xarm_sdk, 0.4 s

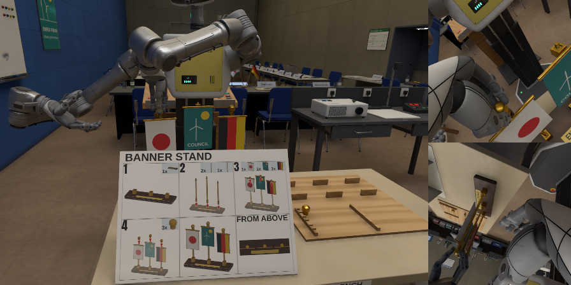R 407 -428 293, 23 91 33, -10 36 -93, 104, tips 9 -10 133, 25 112 135, 7 113 135, -11 113 131. L 495 -174 312, -1 -1 -100, 99 -14 -1, 15, tips 16 -36 133, 25 -64 135, 5 -69 135, -11 -62 132. Base. Camera 1476 -156 509, -94 16 -31, 16 99 2
right.set_servo_cartesian([406.8, -427.9, 292.7, -70.2, 10.3, -10.4])
right.set_gripper_position(850)
right.move_thumb(8.8, -10.0, 133.1)
right.move_index(24.9, 112.3, 134.9)
right.move_middle(6.5, 112.7, 135.3)
right.move_ring(-11.4, 113.1, 131.3)
left.set_servo_cartesian([494.9, -174.1, 311.9, -179.7, 0.6, 82.2])
left.set_gripper_position(119)
left.move_thumb(16.3, -36.0, 133.1)
left.move_index(24.9, -64.3, 134.8)
left.move_middle(5.4, -69.1, 135.3)
left.move_ring(-11.0, -62.2, 131.5)
base.move(0.0, 0.0, 0.0)

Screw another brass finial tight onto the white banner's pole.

right.set_servo_cartesian([406.8, -427.8, 292.7, -70.2, 10.3, -10.4])
left.set_servo_cartesian([494.0, -175.6, 311.0, -179.7, -0.1, 65.2])
left.set_gripper_position(0)
left.move_thumb(16.1, -48.4, 129.3)
left.move_index(23.2, -56.2, 131.8)
left.move_middle(6.6, -61.1, 132.3)
left.move_ring(-11.0, -62.9, 131.5)
base.move(0.0, -0.2, 0.0)
